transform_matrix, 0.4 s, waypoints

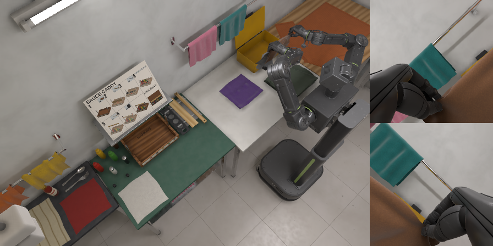R 528 -256 449, 62 0 -79, 79 0 62, 0, tips 11 30 105, 14 41 105, 3 41 106, -11 39 102, -23 40 92. L 528 -81 447, 61 0 -79, -79 1 -61, 0, tips 13 -31 105, 19 -42 105, 4 -43 105, -10 -38 103, -23 -39 92. Base. Camera -186 1053 1821, 43 -23 -87, -63 -77 -10
right matrix: 0.005 0.786 0.618 0.528 1.000 -0.003 -0.005 -0.256 -0.002 0.618 -0.786 0.449; gripper: 0.000; thumb: 0.011 0.030 0.105; index: 0.014 0.041 0.105; middle: 0.003 0.041 0.106; ring: -0.011 0.039 0.102; little: -0.023 0.040 0.092
left matrix: -0.008 -0.789 0.615 0.528 -1.000 0.006 -0.004 -0.081 0.000 -0.615 -0.789 0.447; gripper: 0.000; thumb: 0.013 -0.031 0.105; index: 0.019 -0.042 0.105; middle: 0.004 -0.043 0.105; ring: -0.010 -0.038 0.103; little: -0.023 -0.039 0.092
base: 0.000 0.000 0.000

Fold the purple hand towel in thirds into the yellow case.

right matrix: 0.006 0.788 0.616 0.530 1.000 -0.004 -0.004 -0.256 -0.001 0.616 -0.788 0.448; thumb: 0.014 0.050 0.098; index: 0.016 0.031 0.101; middle: 0.004 0.035 0.103; ring: -0.011 0.038 0.102
left matrix: -0.008 -0.789 0.614 0.529 -1.000 0.007 -0.004 -0.081 -0.001 -0.614 -0.790 0.447; thumb: 0.014 -0.049 0.098; index: 0.017 -0.032 0.101; middle: 0.003 -0.038 0.103; ring: -0.010 -0.038 0.102
base: -0.033 0.025 0.000
